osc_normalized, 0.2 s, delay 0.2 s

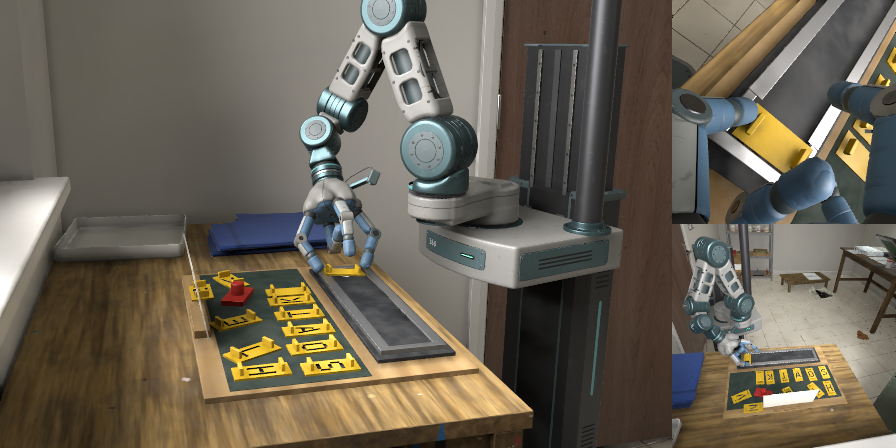R 407 23 40, 16 61 -78, 97 -25 0, 68, tips 0 -43 157, 62 0 158, 0 44 157, 24 0 98. Camera 1048 1141 425, -48 -85 -24, -87 49 1

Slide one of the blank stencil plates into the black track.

[-0.004, 0.007, 0.005, -0.017, -0.005, -0.001, 0.16, 0.000, 0.000, 0.000, 0.000, 0.000, 0.000, 0.000, 0.000, 0.000, 0.000, 0.000, 0.000]
